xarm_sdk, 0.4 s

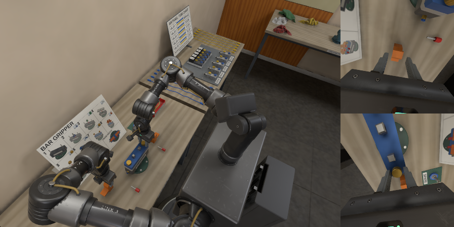R 450 -82 934, 0 0 -100, 100 -3 0, 34. L 486 183 898, 0 0 -100, -100 -3 0, 48. Base. Camera 103 384 1886, 27 -59 -76, -86 -50 9
right.set_servo_cartesian([449.9, -82.4, 934.1, 179.8, 0.0, 88.1])
right.set_gripper_position(262)
left.set_servo_cartesian([486.2, 182.5, 898.4, -180.0, 0.0, -88.1])
left.set_gripper_position(370)
base.move(0.0, 0.0, 0.0)

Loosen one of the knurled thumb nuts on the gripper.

right.set_servo_cartesian([449.4, -81.7, 934.2, 180.1, -0.2, 38.5])
right.set_gripper_position(146)
left.set_servo_cartesian([486.0, 182.5, 898.6, -180.0, 0.0, -88.1])
